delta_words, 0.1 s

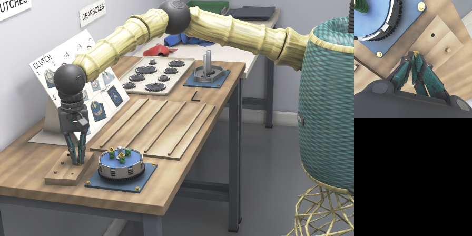R -311 751 1518, -1 100 0, -97 -1 -24, 8. Base. Camera 793, -1 39 92, 100 3 0

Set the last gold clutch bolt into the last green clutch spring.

R up 8 near 1 close 8 B500500500
